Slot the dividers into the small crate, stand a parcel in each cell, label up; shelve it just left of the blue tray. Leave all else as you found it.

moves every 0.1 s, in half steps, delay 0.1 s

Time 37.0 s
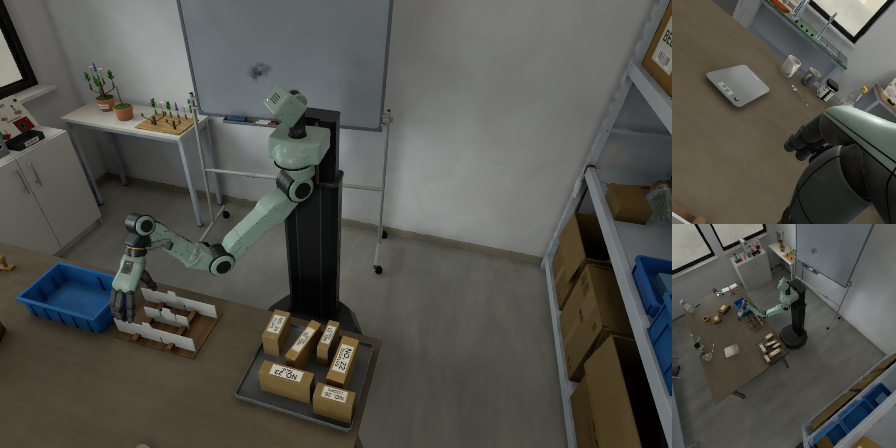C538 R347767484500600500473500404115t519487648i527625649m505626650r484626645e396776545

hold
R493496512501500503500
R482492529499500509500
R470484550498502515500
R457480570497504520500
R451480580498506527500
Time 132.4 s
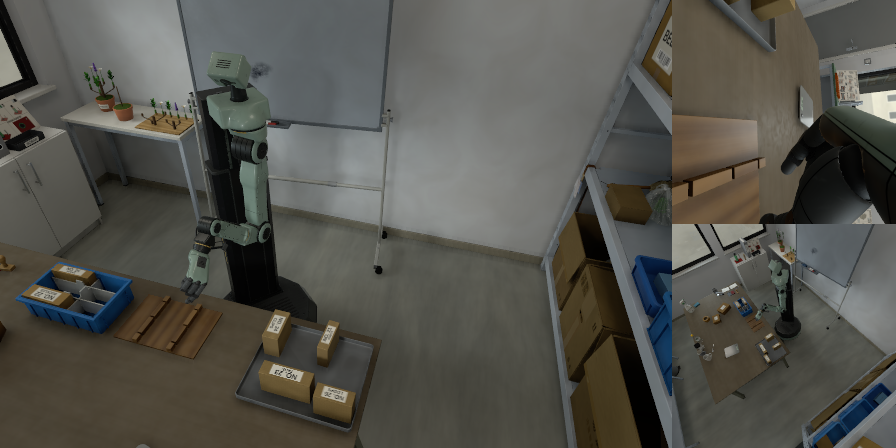C538 R372796520442578478537501407032t519521648i520592650m508553590r487548579e419801620

R599500472499482497500
R599500472499482497500
R599498472499482497500
R599496472499482497500
R599496472501482498500
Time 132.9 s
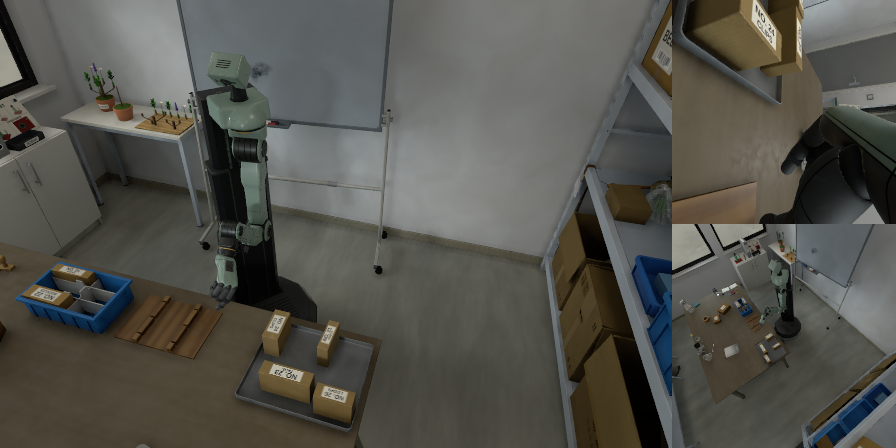C538 R402796512447578468552500415032t519521648i520592650m508553590r487548579e421801621

R599498472500482500500
R599496472498482499500
R599496472499482497500
R597494472499480497500
R598494470501480498500
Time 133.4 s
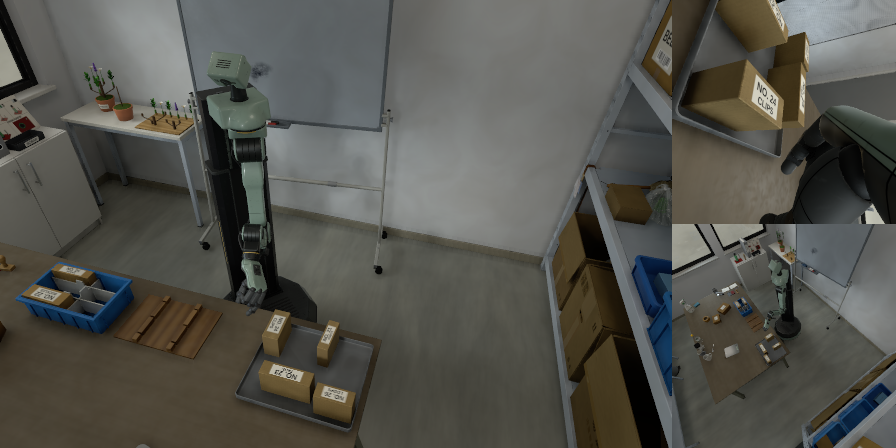C538 R427795505452578460564501423032t519521648i520592650m508553590r487548579e422801615

R598492470501480498500
R599492472499480497500
R598492473499478497500
R599492472499478497500
R598490470499478497500
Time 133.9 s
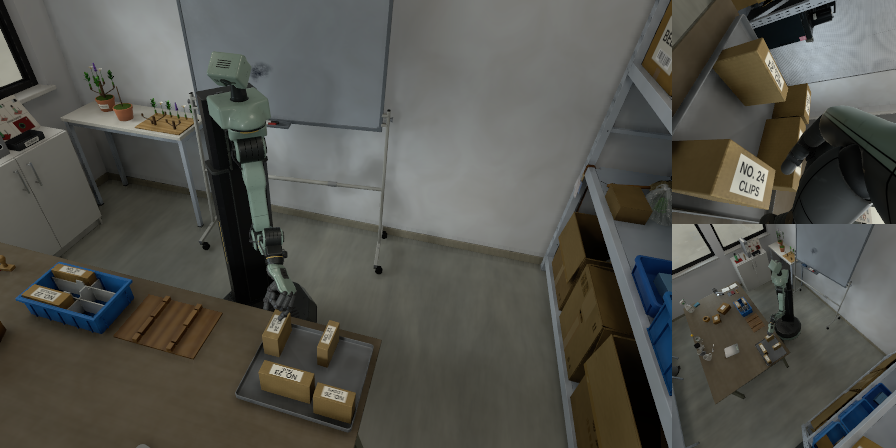C538 R455793497460578452577501437032t519521648i520592650m508553590r487548579e428799604

R598490470500478500500
R598490470500478500500
R598490470499478497500
R597490472499478497500
R594492473499478497500
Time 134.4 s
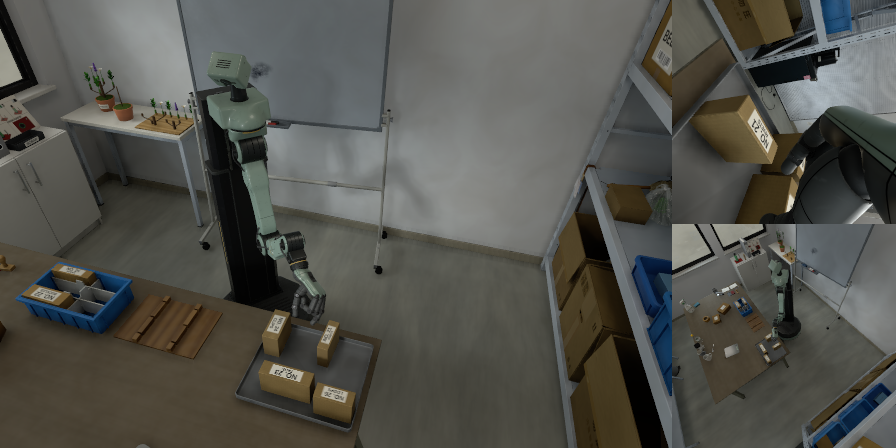C538 R483790489470579446588501453032t519521648i520592650m508553590r487548579e438794592

R587502473499480497500
R572516478500484500500
R543528487498490499500
R518532494499494497500
R501522498
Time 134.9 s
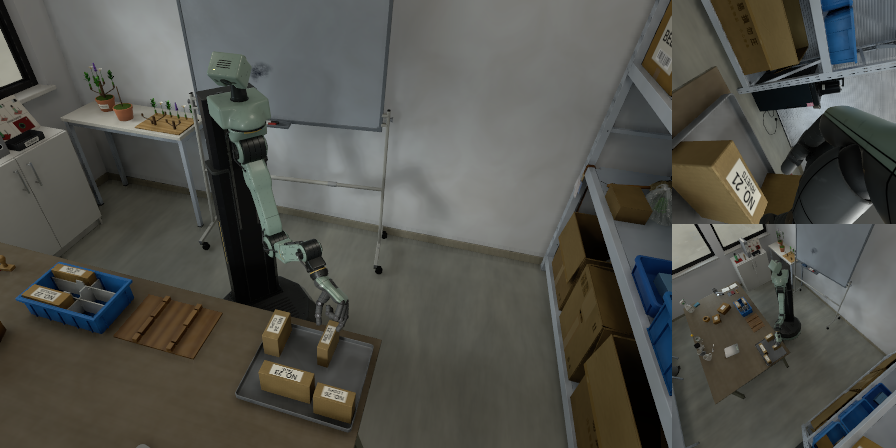C538 R502794484478579442594501466032t519521648i520592650m508553590r487548579e446790585

hold
hold
hold
R500520500
R502540501
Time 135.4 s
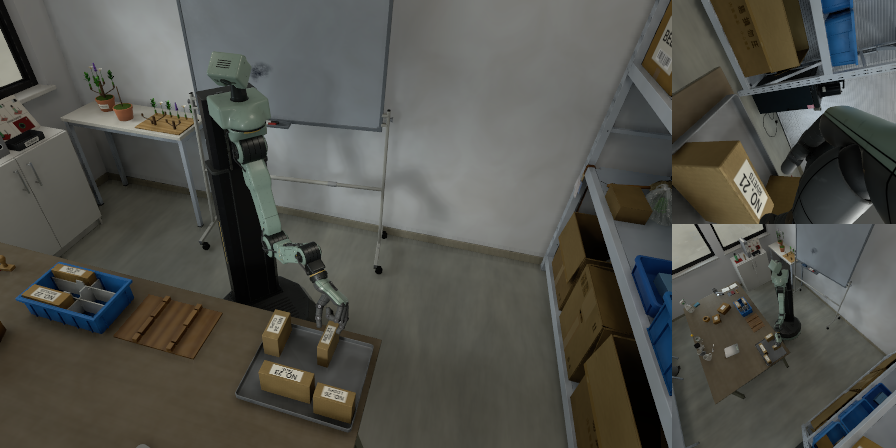C538 R502796483479579442594500466032t519521648i520592650m508553590r487548579e445791586

R501546503
R499540502
R500522500
R500508500500498500500
hold
